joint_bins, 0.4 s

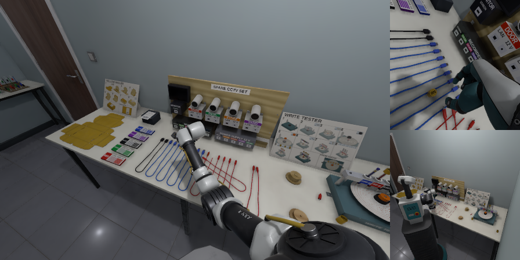R joints 35 4 74 -5 -73 13, 622 -289 137, -1 0 -100, 97 -24 -1, 20, tips 15 22 125, 15 71 125, 7 43 74, -10 40 66, -21 39 59. Torso joints 420. Base. Camera 72 -43 736, 70 -35 -62, -45 -89 0

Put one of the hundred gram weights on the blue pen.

127 126 88 131 171 121 54 128 128 128 128 128 128 128 128 128 128 128 128 128 128 128 128 128 128 128
